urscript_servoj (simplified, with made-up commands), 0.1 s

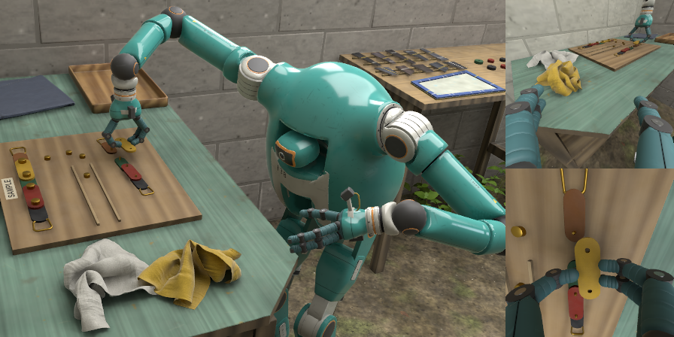R joints 90 110 -76 117 -76 78 39, 383 -431 53, 0 1 -100, -98 20 0, 24, tips 0 -23 130, 12 19 131, -12 19 130. L joints 5 62 18 134 -74 47 -130, 400 204 104, 47 -82 -33, -88 -47 -8, 126, tips 0 75 145, 12 -74 147, -12 -74 147. Torso joints 436. Base. Camera 1355 812 850, -69 -55 -48, -66 75 9
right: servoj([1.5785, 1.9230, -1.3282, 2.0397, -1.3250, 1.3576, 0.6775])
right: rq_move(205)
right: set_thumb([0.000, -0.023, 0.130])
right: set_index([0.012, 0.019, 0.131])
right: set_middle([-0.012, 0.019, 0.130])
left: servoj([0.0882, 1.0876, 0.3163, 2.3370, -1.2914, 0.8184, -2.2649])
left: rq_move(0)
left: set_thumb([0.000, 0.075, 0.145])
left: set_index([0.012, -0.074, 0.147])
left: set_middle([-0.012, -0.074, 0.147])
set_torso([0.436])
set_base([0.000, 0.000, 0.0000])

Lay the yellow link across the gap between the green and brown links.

right: servoj([1.5420, 1.9600, -1.3512, 2.0287, -1.3283, 1.3115, 0.7041])
right: rq_move(236)
right: set_thumb([0.000, -0.018, 0.127])
right: set_index([0.012, 0.015, 0.129])
right: set_middle([-0.012, 0.017, 0.130])
left: servoj([0.0891, 1.0886, 0.3156, 2.3364, -1.2919, 0.8183, -2.2641])
set_base([0.000, 0.000, -0.0002])
